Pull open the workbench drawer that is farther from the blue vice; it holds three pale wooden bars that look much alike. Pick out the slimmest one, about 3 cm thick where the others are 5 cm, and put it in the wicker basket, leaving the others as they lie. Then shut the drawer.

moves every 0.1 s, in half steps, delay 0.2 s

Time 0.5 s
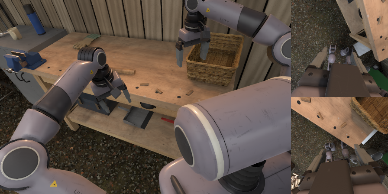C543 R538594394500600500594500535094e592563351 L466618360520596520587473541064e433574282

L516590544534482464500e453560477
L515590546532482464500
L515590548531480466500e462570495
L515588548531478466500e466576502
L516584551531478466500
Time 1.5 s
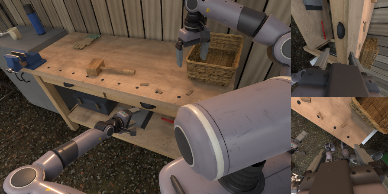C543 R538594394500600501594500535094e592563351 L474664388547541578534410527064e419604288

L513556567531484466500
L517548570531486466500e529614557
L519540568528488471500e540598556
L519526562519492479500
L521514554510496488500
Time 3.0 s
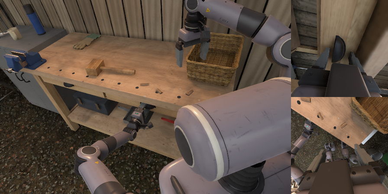C543 R538594394500600500594500535094e591563351 L484678420541500591500400500064e437637316

L500500500500500500460
hold
L500500500500500500460
L500496500501500498490
L495496490499500498490
L482496463499500498490
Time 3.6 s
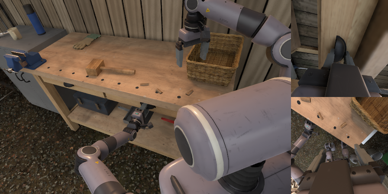C543 R538594394500600500594500535094e591564351 L484678420542500591501400500033e437637316

L466496431
L454496405
L451496400e439478425
L454496405e449482426
L455496407e454482424
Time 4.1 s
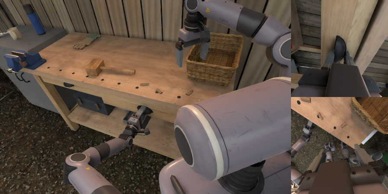C543 R538594394500600500594500535094e591563351 L476678402541501591502400500033e425634303

L453496406501500496500e458494412
L453496406e462500403
L453496406e470500399
L453496406e477494397
L451496406e484490399
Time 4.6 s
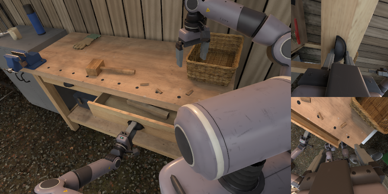C543 R538594394500600500594500535094e592563351 L466678378542501591502400500033e414632278

L451496406e493492398
L451496406
L451496406
L451496406
L453496413
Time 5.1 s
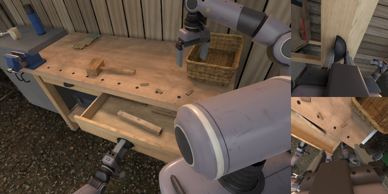C543 R538594394500600500594500535094e592563351 L453679350543501590502400501033e413628251

L461496428
L471496450
L484496476
hold
L496496501
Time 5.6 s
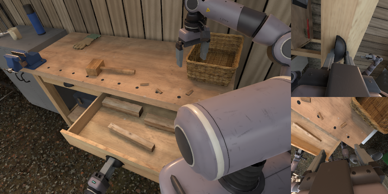C543 R538594394500600500594500535094e592563351 L446678333543501590502400501033e417624236

hold
R500510500504496499466
R502532501513486498500e534498504
R502554501523476499500e555498506
R501570502530470498500e562502508
R496576499535466500500e557502505
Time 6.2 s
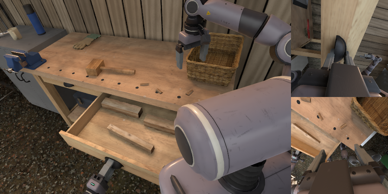C543 R538601394501599510590495544092e598562352 L446678333543501590502400500033e417624236

R487582496537466503500e551504505
R474582490537468509500e540512512
R457584483535470515500e523512513
R442582476530474519500e498506508
R430572469518478518500e470504508
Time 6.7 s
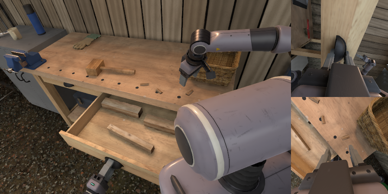C543 R534621393489591539575482563060e610564355 L446678333543501590502400500033e417624236

R423568464507482517500e451508510
R419566465502486515500e438512513
R419562465498488512500e431516513
R415560462493488510500e426524515
R415558462489488509500
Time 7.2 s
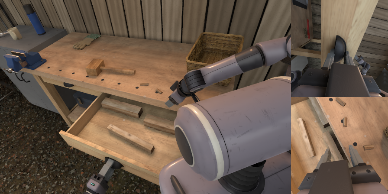C543 R511642382466583545565486575060e596567357 L446678333542501591502400500033e417624236

R415558462486488506500
R416560460482490503500
R416560460479490502500
R418558461479488502500
R422556466480488502500e437564508
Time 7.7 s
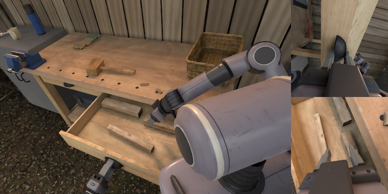C543 R490657372459586530558499582060e576580362 L446678333542501591502400500033e417624236

R435552474485492502500e446558500
R455548491
R473538500498498501500
R489520503
hold
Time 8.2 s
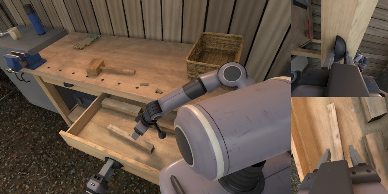C543 R473673365456589515551511585060e563595363 L446678333542501591502400500033e418624235

hold
hold
hold
R491518502
R482536503
R480542502e477538499
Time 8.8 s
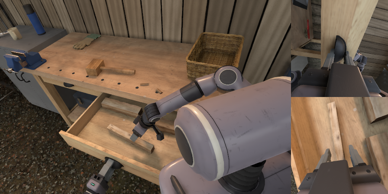C543 R472675365456588515551511585060e562597363 L446678333542501591502400500033e417624235

R480542502e482550505
R480540502e486556506
R483536501e487548502
R489520501e492526500
R498506501e499510502
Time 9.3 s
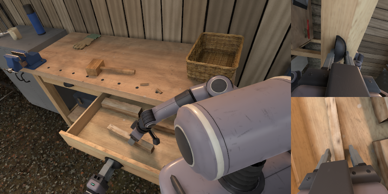C543 R466686366456589515551511585060e557610364 L446678333542501591502400500033e417624236

hold
hold
R500498500500502500460
R500500500500502500460
R500500500500500500460
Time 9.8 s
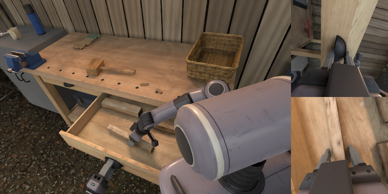C543 R466687366456588515551511585060e557611364 L446678333542501591502400500033e417624236

hold
R500500500500500500460
R500500500500500500490
R500496500500500500490
R499472498500500500490
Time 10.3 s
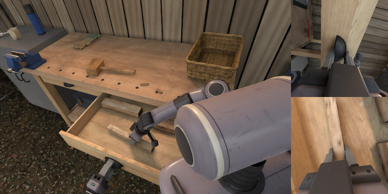C543 R466687366456589515552511585036e557611364 L446678333542501591502400500033e417624236

R503444497
R522428511501502502500
R540422527501506504500
R554418537500508506500
R559416541500508506500
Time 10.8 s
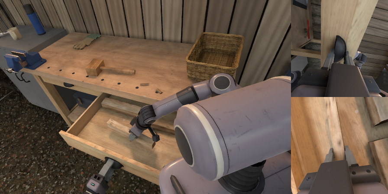C543 R470673368455588517554512584036e564602366 L446678333542501591502400500033e417624236

R562418544501508504500
R562420544501508504500
R561420546501510504500e575460508
R563422546501510504500e572464503
R567426547501510504500e573470501
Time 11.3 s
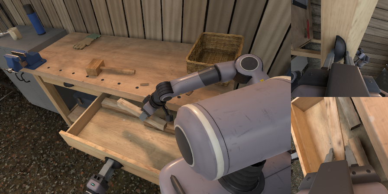C543 R489648382452585521561514578036e584589371 L446678333542500591501400500033e417624236

R569430550501512502500
R570432552501512502500
R572434553501514502500
R573436555502514501500
R573438555502514501500
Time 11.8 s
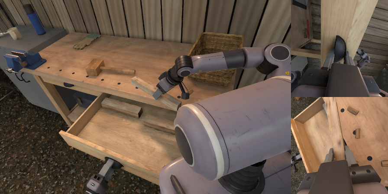C543 R508629397453584527569515571036e604583371 L446678333542500591501400500033e417624236

R574442558502516501500e550488486
R576446559500516500500e544490486
R578448561500518500500e539494489
R581454564502518501500e536498490
R583462565501520498500e532500491
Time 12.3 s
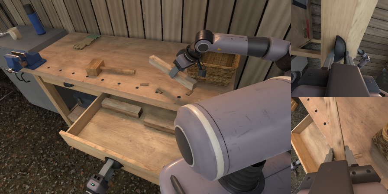C543 R527616412458584534578515561036e617581368 L446678333542500591501400500033e417624236

R583466565501520498500e525500493
R582468567501522498500e518500495
R584474567501522496500e511500497
R586478570499522496500e506502500
R587484570499522498500e501504502
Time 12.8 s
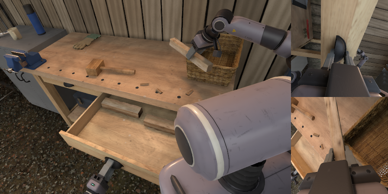C543 R550607431467585541589513544036e624582367 L446678333542500591501400500033e417624236

R587494570497524495500e494506505
R586500570497526495500e484508510
R583504571497526495500e473510513
R582508568495524494500e459512517
R569508556497520497500e456512520
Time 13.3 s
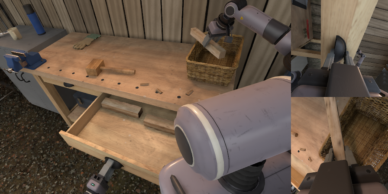C543 R576606453482588544598510520036e620584369 L446678333542500591501400500033e417624236

R550504542499516498500
R527500523
R506498508
hold
hold
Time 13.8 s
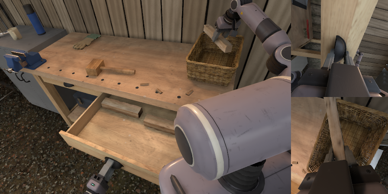C543 R586607460488589543599508510036e611586372 L446678333542500591501400500033e417624236

hold
hold
R502528494501502496500
R506560487500504492500
R508578486498504491500
R505584489500502494500
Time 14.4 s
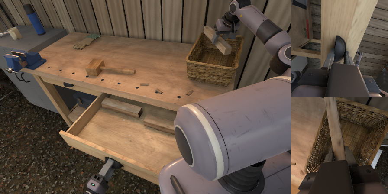C543 R586616459493590544600504509036e618587372 L446678333542500591501400500033e417624236

R502586492499500496500
R503582497499500498500
R501566498
R501552498
R500540500
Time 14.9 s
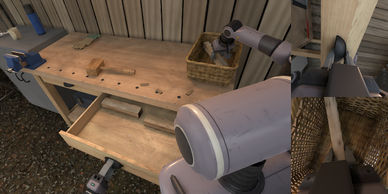C543 R587638458496590543600501508036e627595373 L446678333542500591501400500033e417624236

R500530500e504504499
R500516500
hold
hold
hold
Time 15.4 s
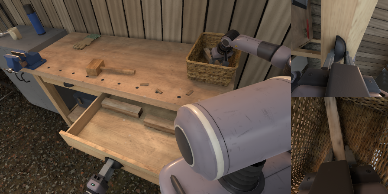C543 R587644458495590543600501508036e629596373 L446678333542500591501400500033e417624236

hold
R500498500500500500516
hold
hold
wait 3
R498470499
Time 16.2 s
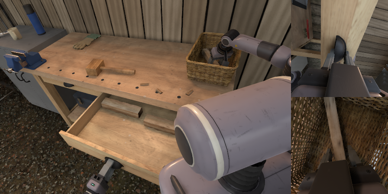C543 R587643458495590543600501508052e628596373 L446678333542500591501400500033e417624236

R498438499
R496416499
R495410496
R491406489
R487406479
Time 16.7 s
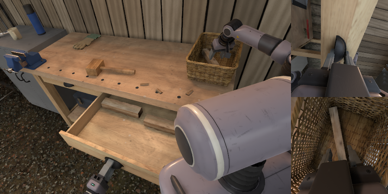C543 R586627458495590543600501508052e624591372 L446678333542500591501400500033e417624236

R481410465
R476414455
R478430456
R483452466
R491476481
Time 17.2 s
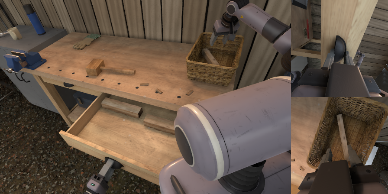C543 R581603448495590543600501508052e620581368 L446678333542500591501400500033e417624236

R497492495
hold
hold
L508496523
L519496548
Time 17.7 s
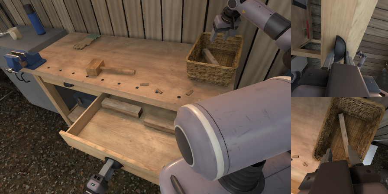C543 R580600446495590543600501508052e619579367 L446678333542500591501400500033e417624236

L532496574
L538496589
R500500500 L541496594
L541496594
L541496592
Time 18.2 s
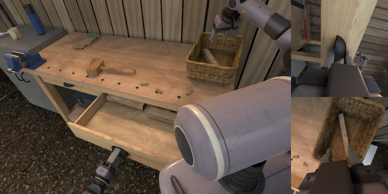C543 R580600446495590543600501508052e619579367 L454678351541500591501400499033e413629253

L541496592
L539496591
L541496592
L541496592
L541496592
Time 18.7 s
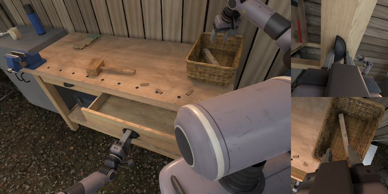C543 R580600446495590543600501508052e619579367 L465678376541499591501400499033e415636275

L539496591
L541496592
L541496592
L540496589e546504576
L538496582
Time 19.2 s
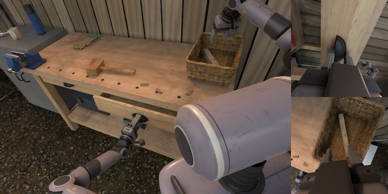C543 R580600446495590543600501508052e619579367 L476679401541499591501400499033e424643297

L532496574
L523496555
L514496536
L511496526
L508496521
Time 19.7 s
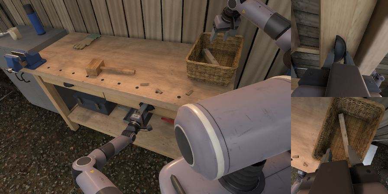C543 R580600446495590543600501508052e619579367 L484679418541499591501400498033e435644311

L505494512
hold
hold
L505494512497500497539
hold
hold
